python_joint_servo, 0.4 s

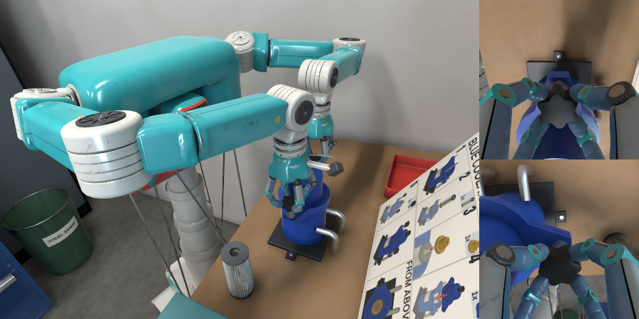R joints 95 21 -80 85 95 -84 -157, 427 21 183, -1 0 -100, -52 -86 0, 33, tips 0 -22 122, 22 0 122, 0 24 122, -22 0 122. L joints 69 55 -58 122 -93 97 142, 377 188 180, -1 0 -100, 47 89 0, 32, tips 0 23 121, 23 0 122, 0 -23 121, -21 0 121. Torso joints 426. Base. Camera 713 -343 596, -64 54 -54, 69 71 -12
right.servo_j([1.664, 0.370, -1.393, 1.483, 1.666, -1.460, -2.736])
right.gripper.move(0.033)
right.move_thumb(0.000, -0.022, 0.122)
right.move_index(0.022, 0.000, 0.122)
right.move_middle(0.000, 0.024, 0.122)
right.move_ring(-0.022, 0.000, 0.122)
left.servo_j([1.204, 0.951, -1.020, 2.126, -1.629, 1.690, 2.473])
left.gripper.move(0.032)
left.move_thumb(0.000, 0.023, 0.121)
left.move_index(0.023, 0.000, 0.122)
left.move_middle(0.000, -0.023, 0.121)
left.move_ring(-0.021, 0.000, 0.121)
torso.move(0.426)
base.move(0.000, 0.000, 0.000)

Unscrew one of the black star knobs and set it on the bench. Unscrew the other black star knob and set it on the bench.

right.servo_j([1.666, 0.372, -1.390, 1.484, 1.669, -1.463, -2.736])
right.gripper.move(0.039)
right.move_thumb(0.000, -0.027, 0.122)
right.move_index(0.026, 0.000, 0.122)
right.move_middle(0.000, 0.028, 0.123)
right.move_ring(-0.026, 0.000, 0.122)
left.servo_j([1.208, 0.954, -1.017, 2.126, -1.622, 1.693, 2.473])
left.gripper.move(0.038)
left.move_thumb(0.000, 0.025, 0.121)
left.move_index(0.025, 0.000, 0.122)
left.move_middle(0.000, -0.026, 0.122)
left.move_ring(-0.023, 0.000, 0.121)
